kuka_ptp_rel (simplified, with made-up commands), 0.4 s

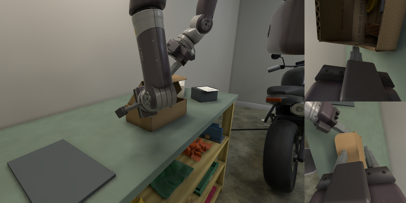R joints -19 33 30 104 -37 -31 -38, 482 34 217, 45 49 -74, 86 -2 51, 55. L joints 8 60 48 83 -31 -76 -92, 509 136 104, 84 -39 -38, -38 9 -92, 0. Torso joints 901. Base. Camera 90 497 285, 66 -69 -30, -73 -68 -2

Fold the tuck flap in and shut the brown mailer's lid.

R: PTP_REL {A1 0.02, A2 0.08, A3 -0.04, A4 -0.06, A5 -0.08, A6 0.03, A7 0.07}
R: GRIP(54.5)
L: PTP_REL {A1 -0.52, A2 2.46, A3 -0.72, A4 -2.64, A5 -0.02, A6 1.95, A7 -2.56}
L: GRIP(0.3)
